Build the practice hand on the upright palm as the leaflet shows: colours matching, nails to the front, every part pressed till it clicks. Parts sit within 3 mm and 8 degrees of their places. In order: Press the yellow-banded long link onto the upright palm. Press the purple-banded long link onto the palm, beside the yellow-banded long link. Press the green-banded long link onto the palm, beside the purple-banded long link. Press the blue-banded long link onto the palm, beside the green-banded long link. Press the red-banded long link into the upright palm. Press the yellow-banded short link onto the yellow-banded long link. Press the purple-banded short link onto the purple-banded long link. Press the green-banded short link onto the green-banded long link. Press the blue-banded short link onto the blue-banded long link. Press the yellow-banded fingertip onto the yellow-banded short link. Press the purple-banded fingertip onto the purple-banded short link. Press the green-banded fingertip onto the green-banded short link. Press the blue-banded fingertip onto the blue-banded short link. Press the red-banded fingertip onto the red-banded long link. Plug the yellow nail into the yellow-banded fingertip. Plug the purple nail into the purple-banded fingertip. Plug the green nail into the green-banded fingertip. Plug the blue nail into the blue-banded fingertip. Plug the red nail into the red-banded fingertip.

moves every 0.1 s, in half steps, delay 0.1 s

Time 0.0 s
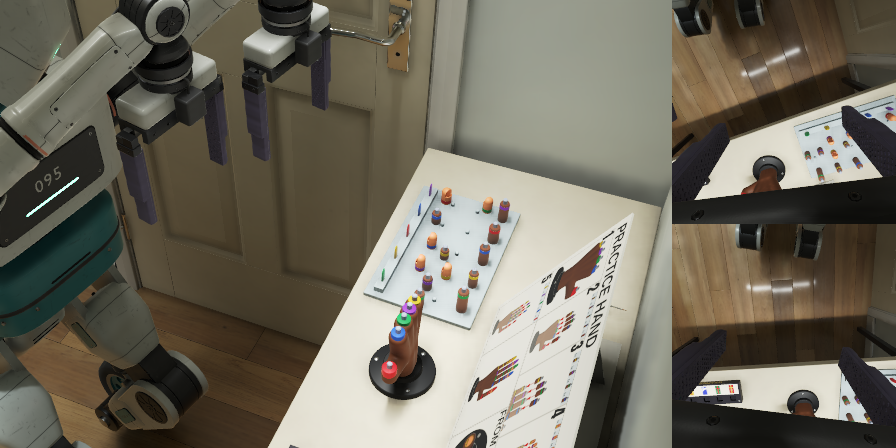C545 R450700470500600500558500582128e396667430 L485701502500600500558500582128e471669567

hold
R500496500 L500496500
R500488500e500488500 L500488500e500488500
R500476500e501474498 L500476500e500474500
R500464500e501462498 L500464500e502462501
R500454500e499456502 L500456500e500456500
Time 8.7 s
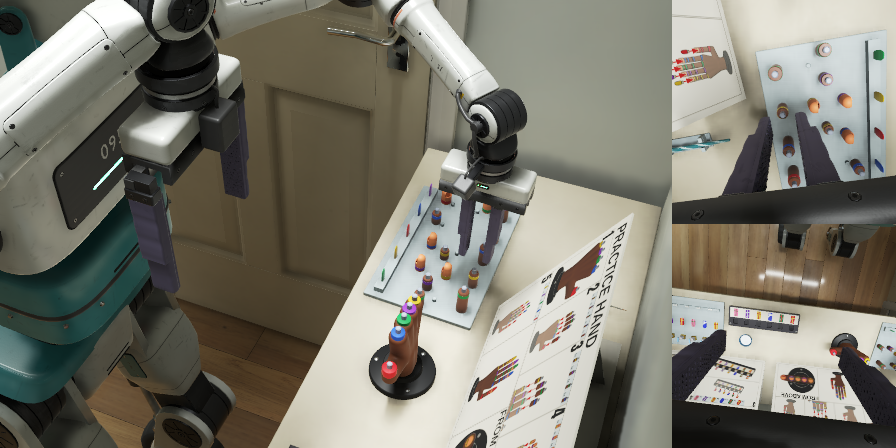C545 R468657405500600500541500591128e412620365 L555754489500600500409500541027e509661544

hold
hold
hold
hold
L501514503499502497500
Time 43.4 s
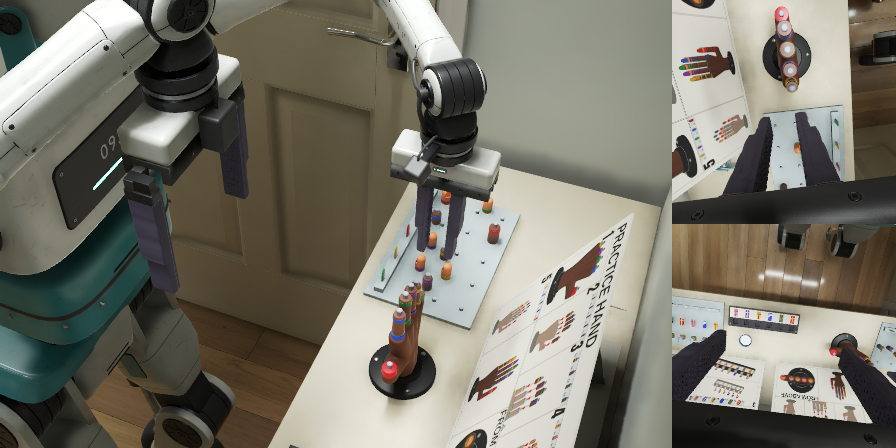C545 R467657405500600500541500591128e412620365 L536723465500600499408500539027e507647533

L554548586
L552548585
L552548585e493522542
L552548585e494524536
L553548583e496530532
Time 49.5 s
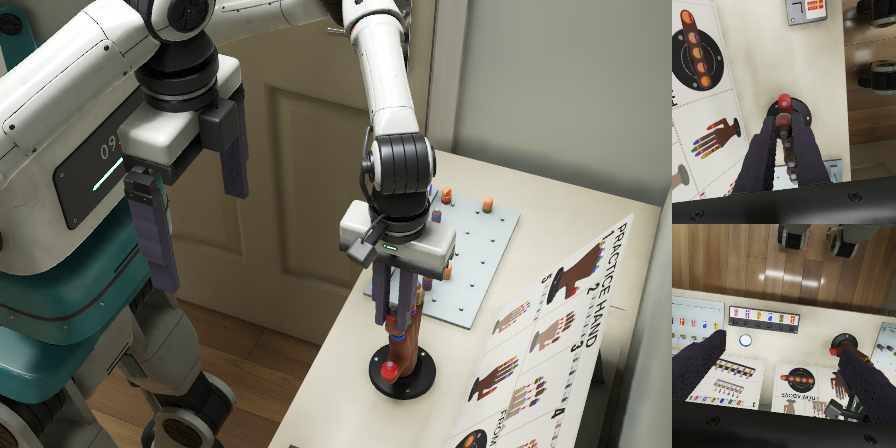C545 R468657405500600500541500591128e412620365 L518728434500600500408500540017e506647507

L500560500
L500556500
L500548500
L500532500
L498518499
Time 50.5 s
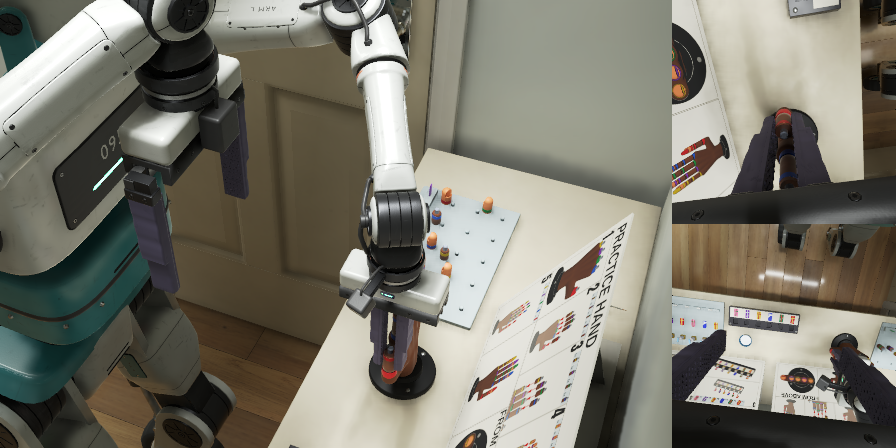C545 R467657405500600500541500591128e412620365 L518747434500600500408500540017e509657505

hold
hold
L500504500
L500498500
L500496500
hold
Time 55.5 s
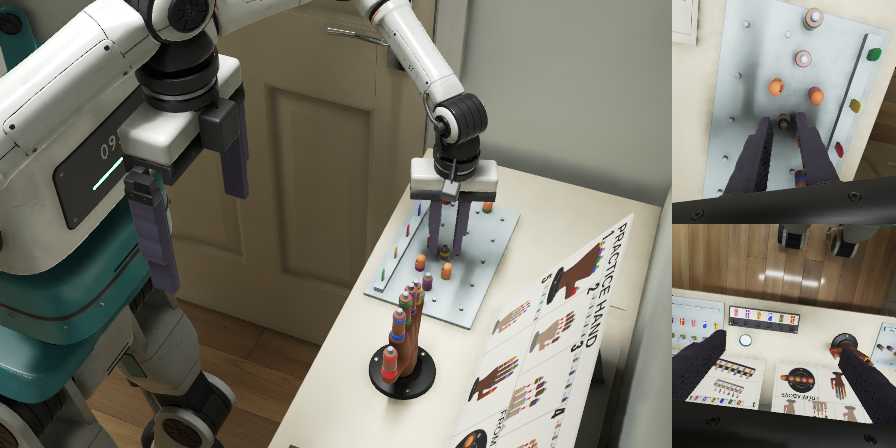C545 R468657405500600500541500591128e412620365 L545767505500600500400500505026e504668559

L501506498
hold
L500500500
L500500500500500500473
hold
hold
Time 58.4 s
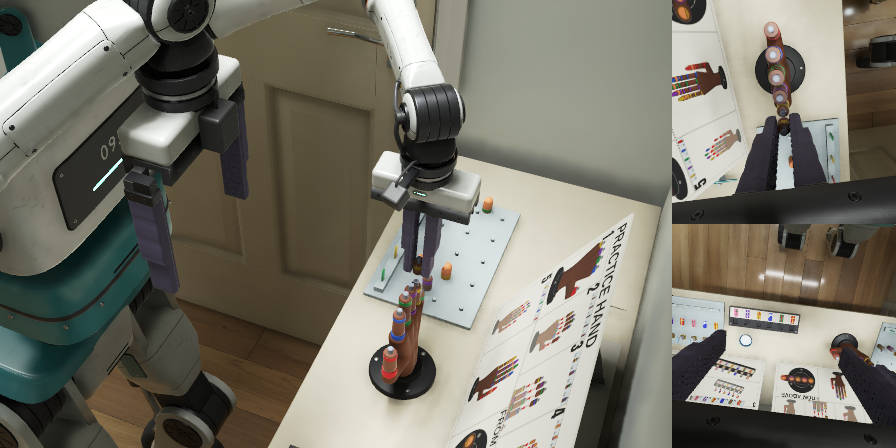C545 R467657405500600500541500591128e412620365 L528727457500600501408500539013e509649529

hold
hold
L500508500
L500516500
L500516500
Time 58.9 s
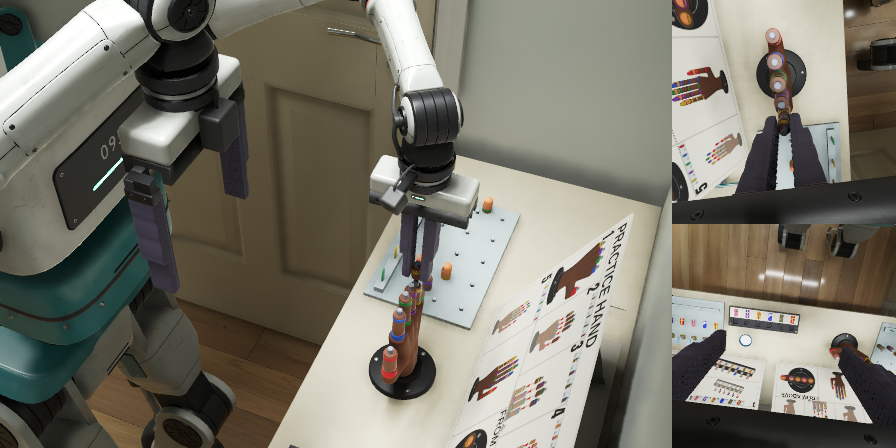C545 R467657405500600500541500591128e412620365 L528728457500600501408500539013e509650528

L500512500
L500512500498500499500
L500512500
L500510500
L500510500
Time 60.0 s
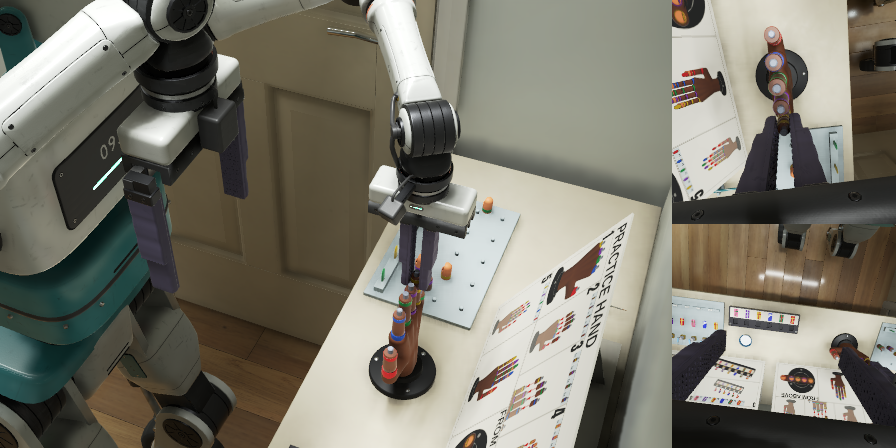C545 R467657405500600500541500591128e412620365 L528732457501600500408501539013e509652528

hold
hold
L500498500500500500515
L500500500500500500513
hold
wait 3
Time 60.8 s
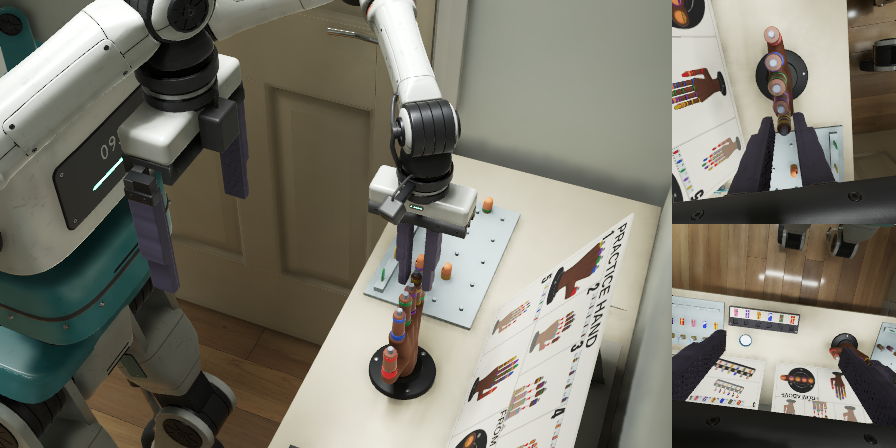C545 R467657405500600500541500591128e412620365 L528732457501600500408501539026e509652528

hold
L500480500
L500460500
L500450504
L503458511
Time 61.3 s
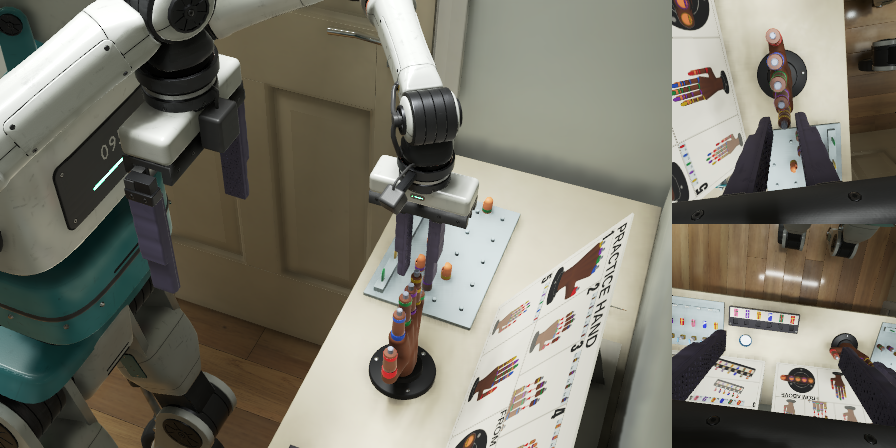C545 R467657405500600500541500591128e412620365 L528726457501600500408501539026e509650529

L508476527
L512502545e496500537
L517532557e498512546
L519556562e499524549
L518572564e499532549
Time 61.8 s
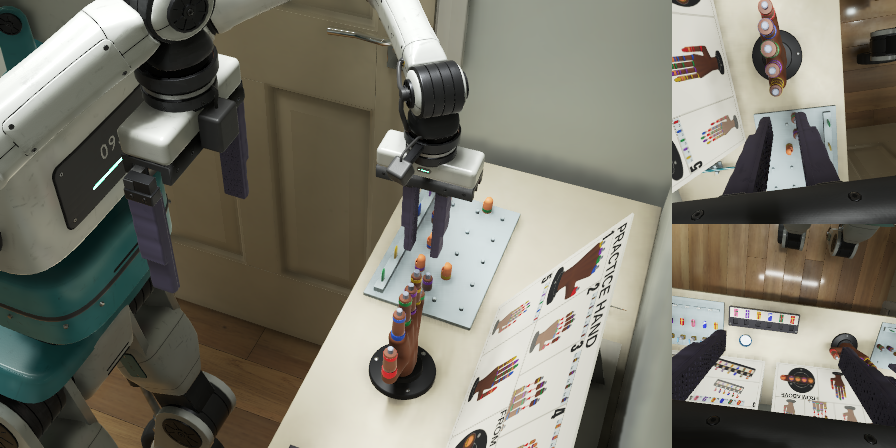C545 R467657405500600500541500591128e412620365 L531728469501600500408501539026e507651540

L517576561
L515578560
L515578560
L514580551
L511578538
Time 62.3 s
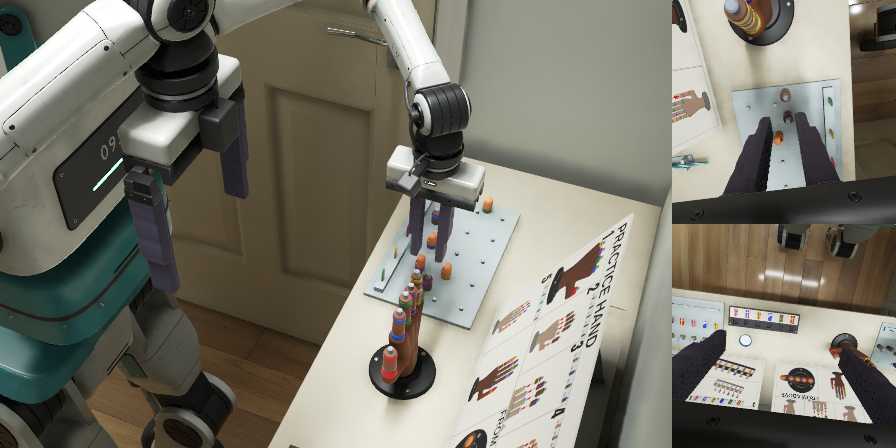C545 R467657405500600500541500591128e412620365 L535748484500600500408500539026e507659550

L508562523
L503542511500500500500
L501522503
hold
hold
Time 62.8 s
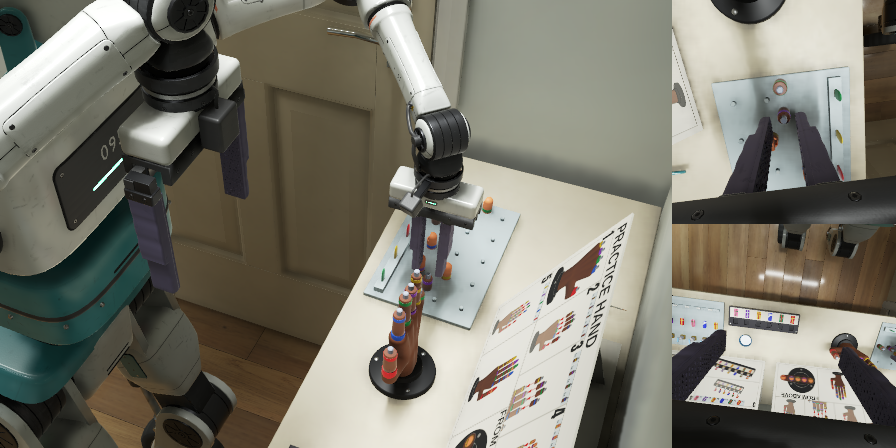C545 R467657405500600500541500591128e412620365 L537760488500600500408500540026e507666552

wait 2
L500518500e503502495
L500536500e506510489
L500542500e506516489
L500538500e504514493
L500524500
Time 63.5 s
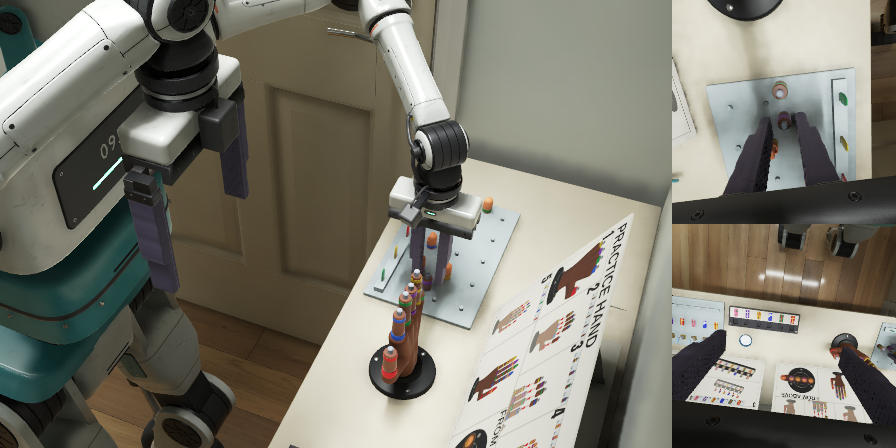C545 R467657405500600500541500591128e412620365 L537766488500600500408500539026e508668550

L500512500
hold
hold
L500500500500500500473
hold
hold
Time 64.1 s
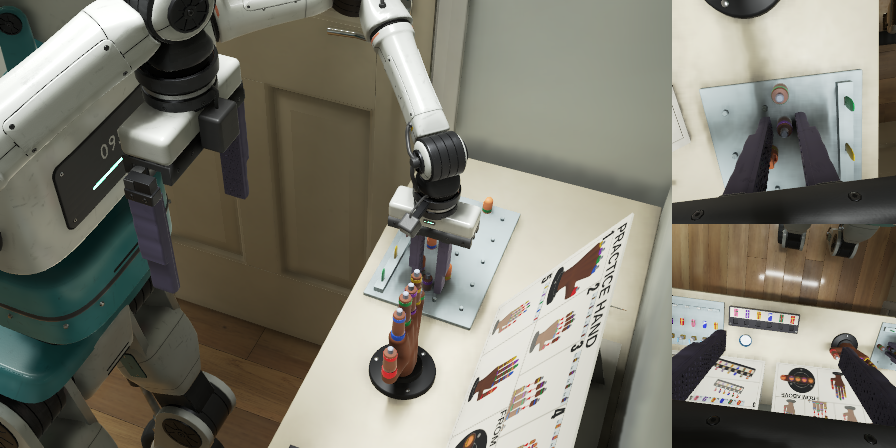C545 R467657405500600500541500591128e412620365 L537770488500600500408500540026e508669549

hold
hold
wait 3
L500480500
L498458499
L498432492
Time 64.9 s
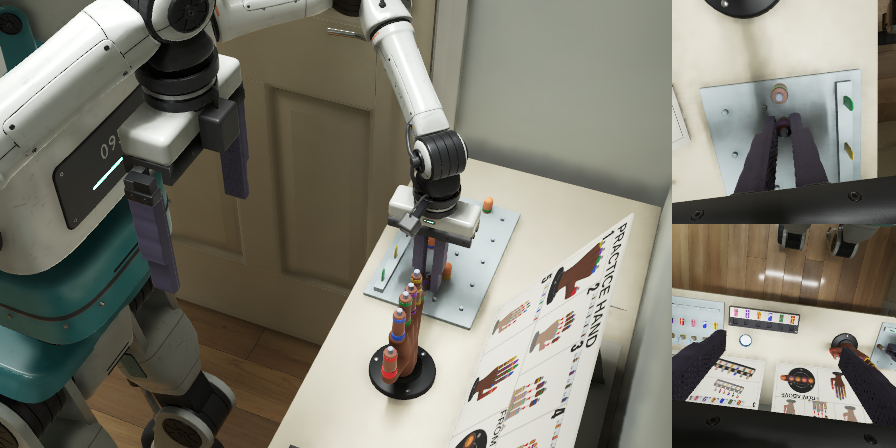C545 R468657405500600500541500591128e412620365 L537768488500600500408500540015e508668550

L494414481
L489406465
L484408449e503458470
L482410440e504456459
L482410440e502454454
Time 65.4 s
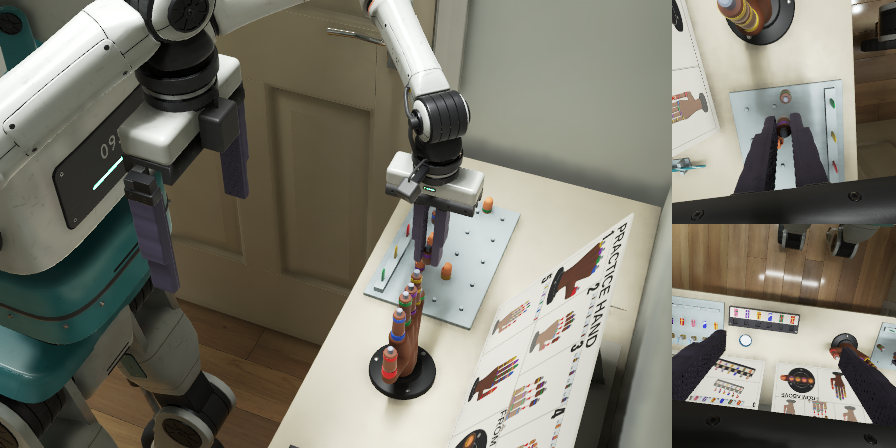C545 R467657405500600500541500591128e412620365 L534746481500600500408501539015e507659548

L480412439
L480418435
L477440424
L475464416
L479486430
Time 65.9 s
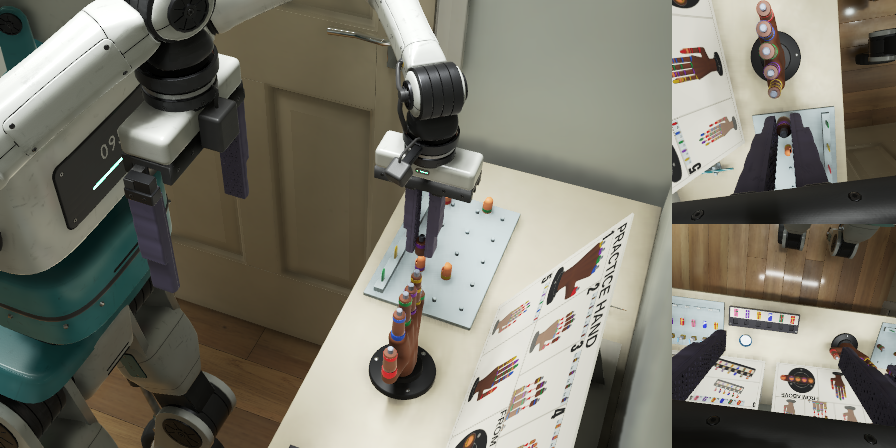C545 R467657405500600500541500591128e412620365 L529724463500600500408500540015e508648534

L486500449
L493506476
L498504492
hold
hold
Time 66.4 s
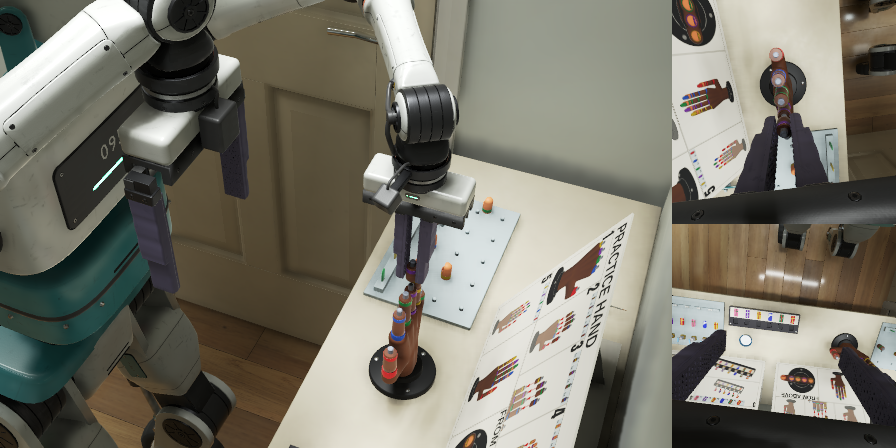C545 R467657405500600500541500591128e412620365 L525722451500600500408500540015e508648524

L500510500
L500520500
L502520501
L502516501
L500512500
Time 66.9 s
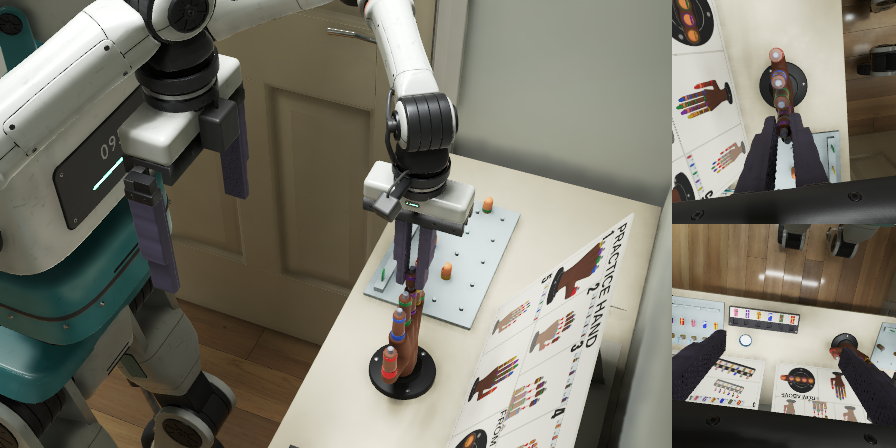C545 R468657405500600500541500591128e412620365 L526726451500600500408500540015e509649524

L500512500
L500512500
L500512500
hold
hold
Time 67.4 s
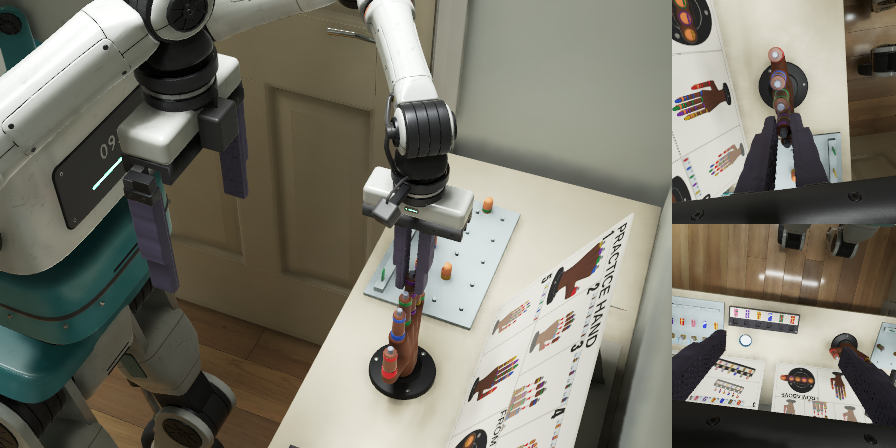C545 R467657405500600500541500591128e412620365 L526728451500600500408500539015e509650524

hold
L500502500
L500498500
L500496500
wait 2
L500498500500500500515
L500500500500500500512
Le497492496
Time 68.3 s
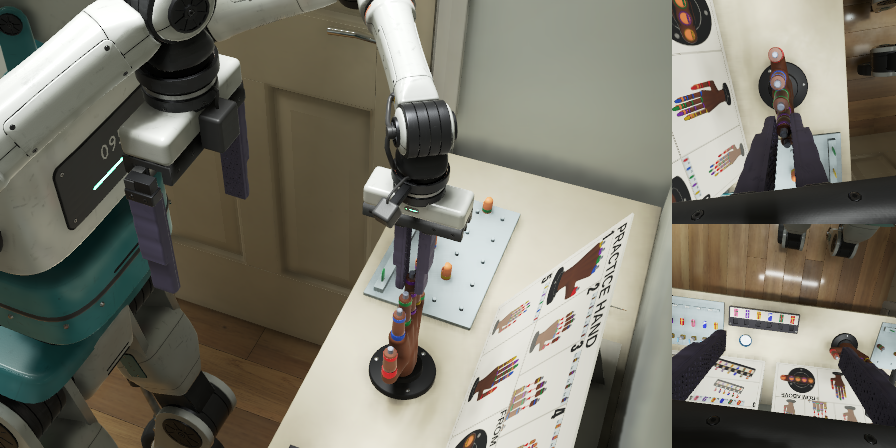C545 R468657405500600500541500591128e412620365 L526728451500600500408500540015e509650524

hold
hold
hold
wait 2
L500478500
L500456500
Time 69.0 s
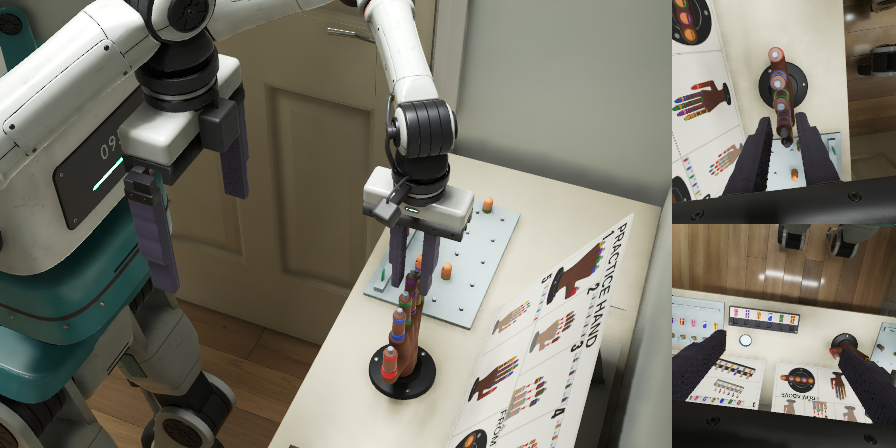C545 R467657405500600500541500591128e412620365 L526728451500600500408500540027e509649524

L503446506500502500500
L505452516500506500500
L509472539500510500500
L513498557500514500500
L517532566500516500500
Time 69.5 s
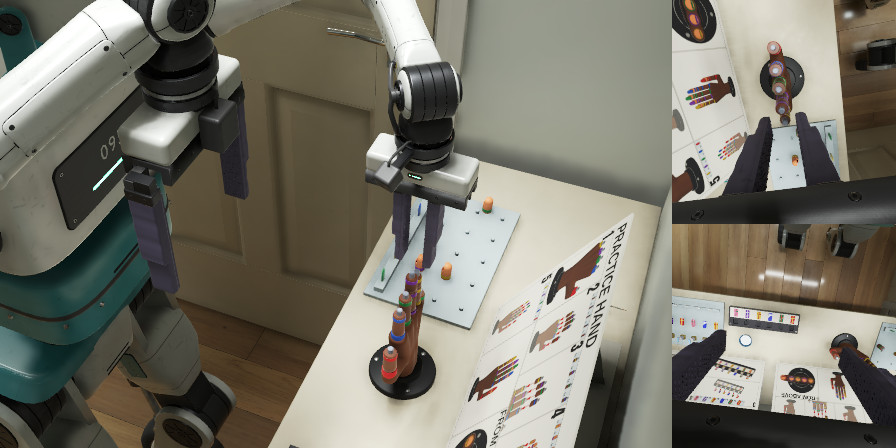C545 R467657405500600500541500591128e412620365 L527717457500600500410500545027e507646532

L517560566502516501500
L514580558502516501500
L512590545500518500500e503536536
L510596541500518500500e504536527
L510596540500516500500
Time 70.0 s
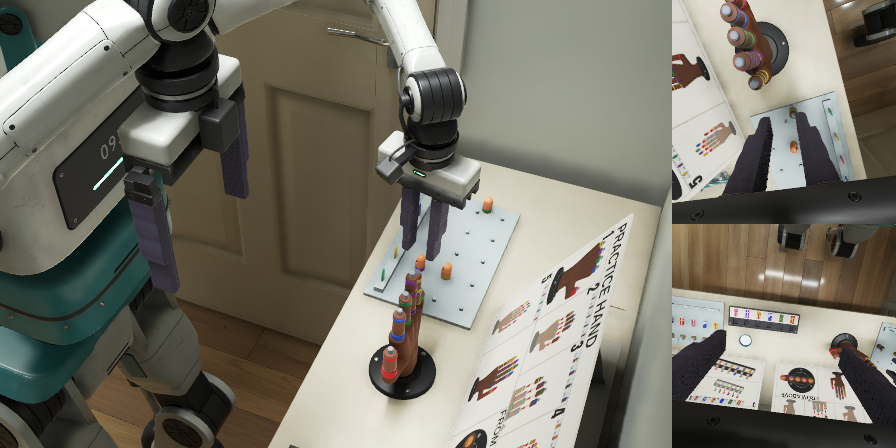C545 R468657405500600500541500591128e412620365 L531733471500600500418500557027e508654542

L509592534500514500500
L506586526500514500500
L503568515501510498500
L502546505501506498500
L500524500
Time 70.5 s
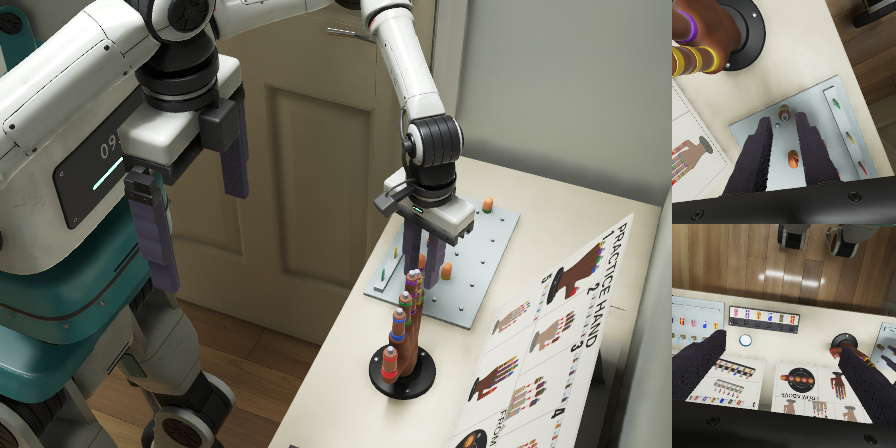C545 R468657405500600500541500591128e412620365 L533758480500600500426500568027e509665546

hold
hold
L500498500
hold
hold
L500518500
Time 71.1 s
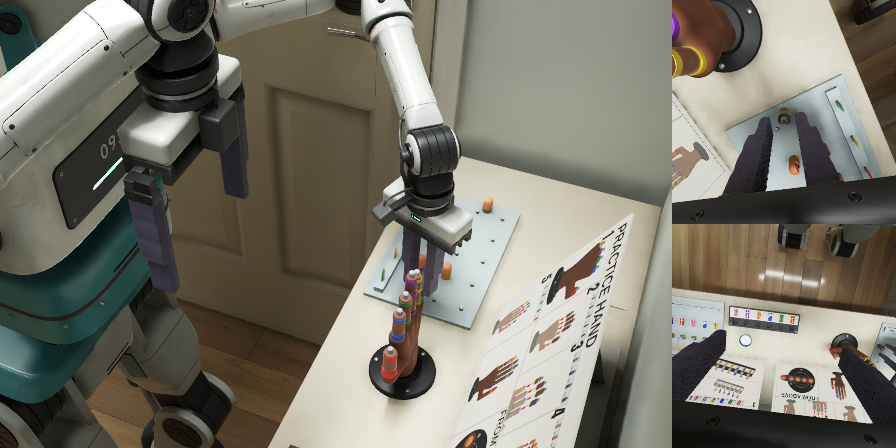C545 R467657405500600500541500591128e412620365 L533760480500600500427500568027e509666546

L500536500
L500542500
L500536500
L500524500
L500512500e501498494
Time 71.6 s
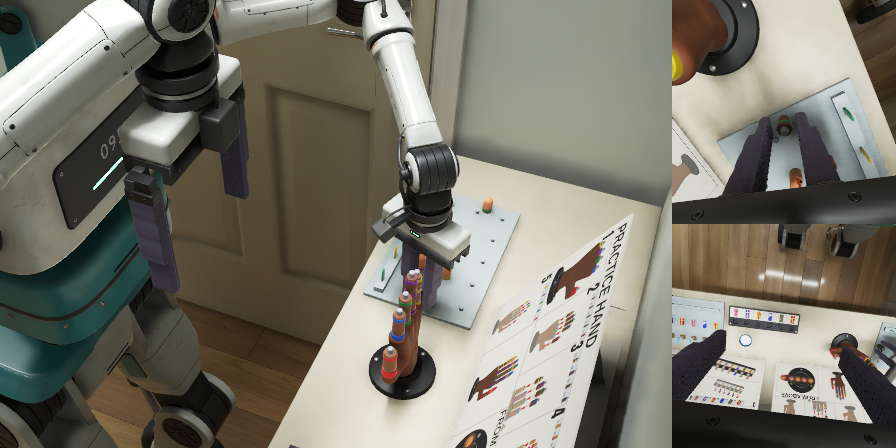C545 R468657405500600500541500591128e412620365 L532769480500600500427500568027e510670544

hold
hold
hold
L500500500500502500473
hold
hold
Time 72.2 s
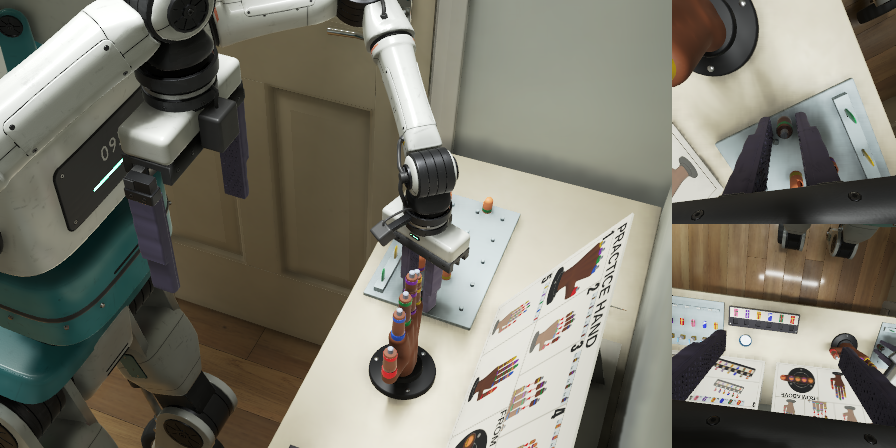C545 R467657405500600500541500591128e412620365 L533769480500600500427500569027e510669543

hold
hold
hold
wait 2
L500482500
L500462500500498500500
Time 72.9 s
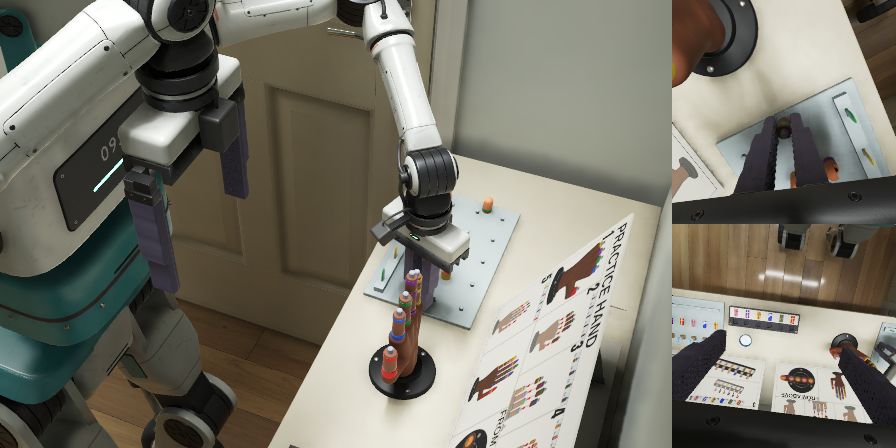C545 R467657405500600500541500591128e412620365 L533769480500600500427500569015e510669543

L499436497500496500500
L498418492500494500500
L495408479499490502500
L493406471499486502500
L491404466502484501500e497454480
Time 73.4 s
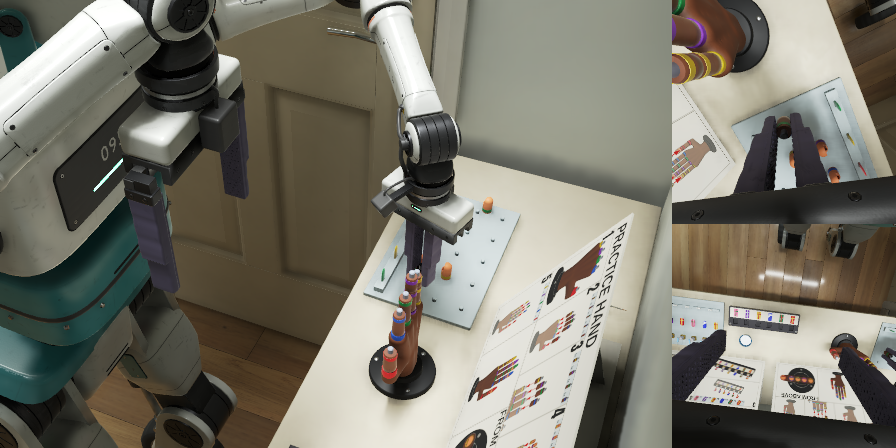C545 R467657405500600500541500591128e412620365 L532751477500600499424501565015e509662546

L489404465502482501500e496450473
L489404465500482500500
L490408463500482500500
L488418450500482500500
L482434436500482500500
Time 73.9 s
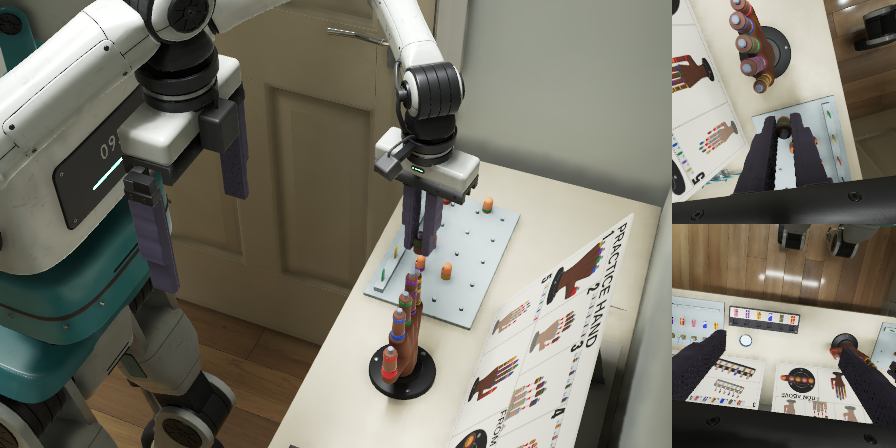C545 R467657405500600500541500591128e412620365 L529725468500600500414500552015e507650539

L478464422500484500500
L478490418500488500500e499484422
L481504433500492500500
L488504455
L493502478
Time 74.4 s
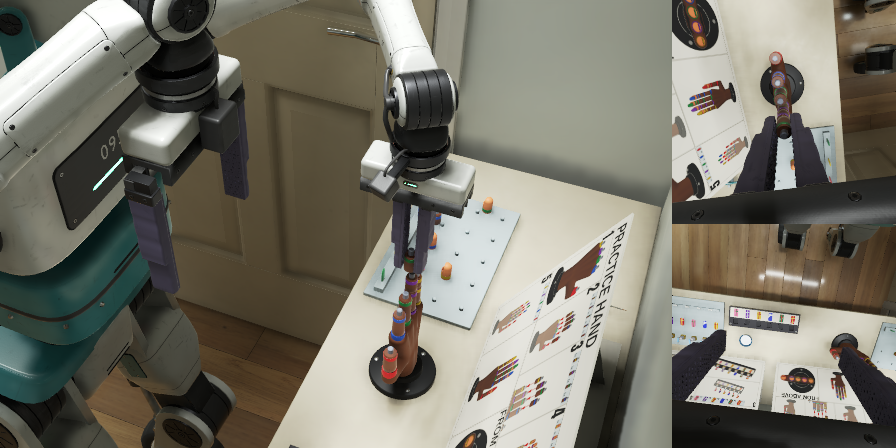C545 R467657405500600500541500591128e412620365 L524716449500600501408500540015e507644521

hold
hold
hold
L500522500
L501540498
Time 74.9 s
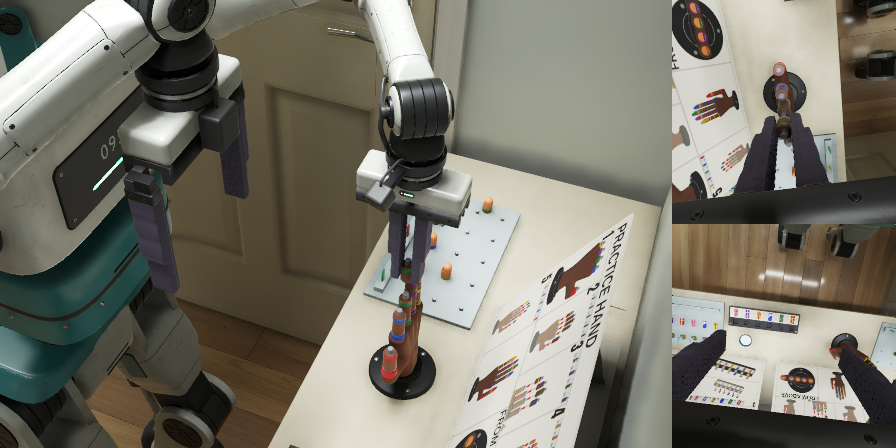C545 R467657405500600500541500591128e412620365 L523717446500600500408500540015e507645519

L500536500
L500524500
L500516500
L500514500
L500514500
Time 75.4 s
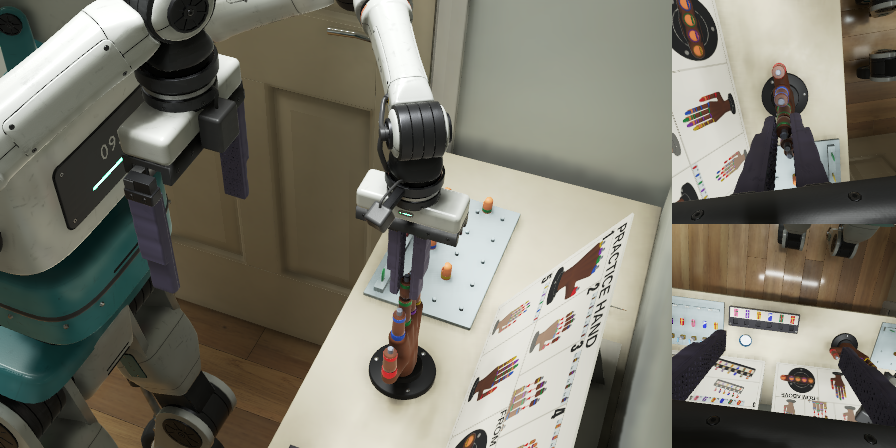C545 R467657405500600500541500591128e412620365 L523724446500600500408500540015e508648519

L500514500
hold
hold
hold
L500502500
L500498500
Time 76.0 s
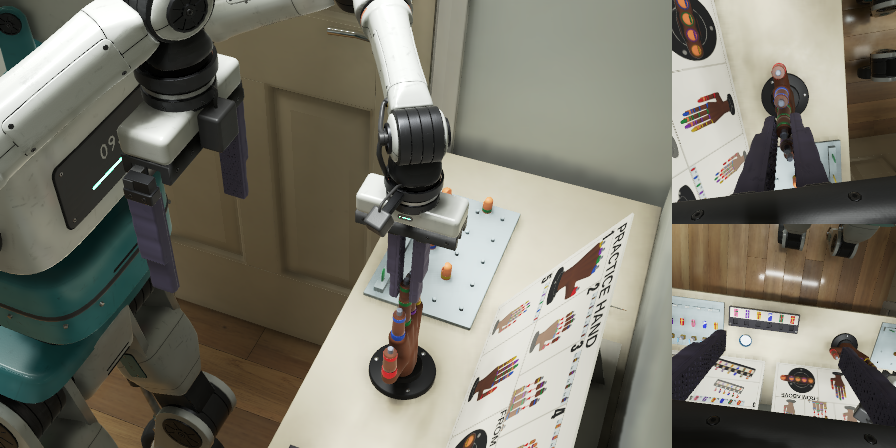C545 R467657405500600500541500591128e412620365 L523726446500600500408500540015e508649519

L500496500
hold
hold
L500498500500500500515
L500500500500500500511
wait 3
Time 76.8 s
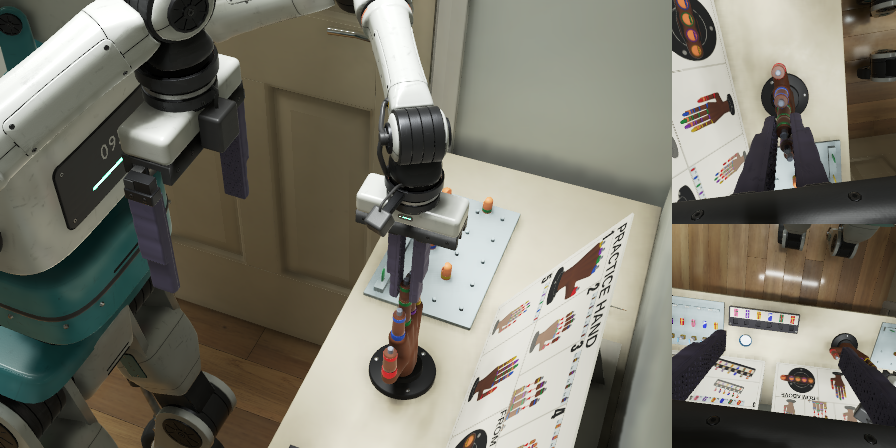C545 R467657405500600500541500591128e412620365 L523726446500600500408500540019e508649519

hold
hold
L500478500
L501454503500500500496
L502442510
L506448523
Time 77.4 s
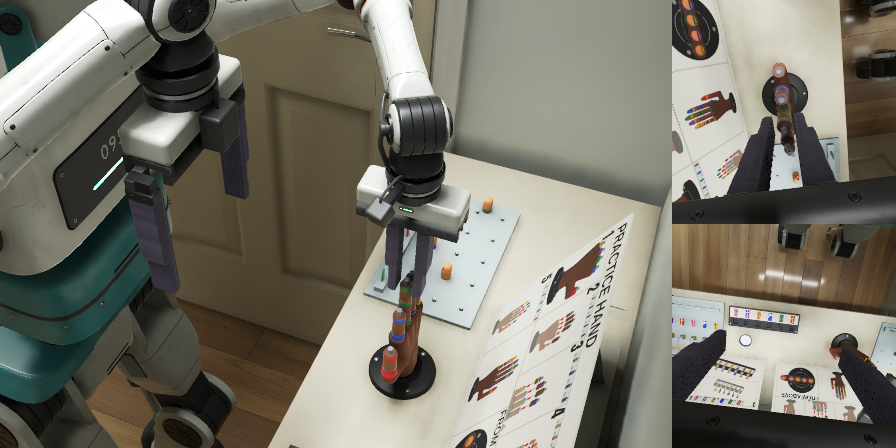C545 R468657405500600500541500591128e412620365 L523721446500600500408500540022e508647519

L513470548
L519492571e495494565
L524510590
L525524597
L523540596
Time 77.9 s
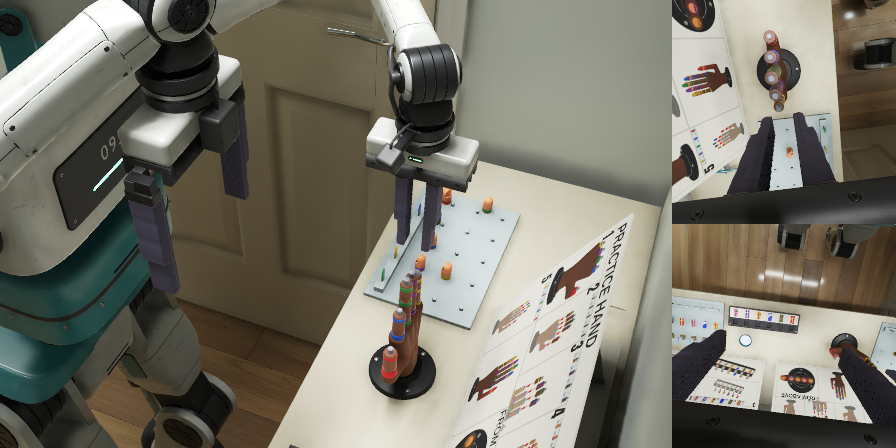C545 R467657405500600500541500591128e412620365 L527715461500600500408500540022e506645534

L522550594
L524556590
L524558590e483528566
L522558589
L522556589
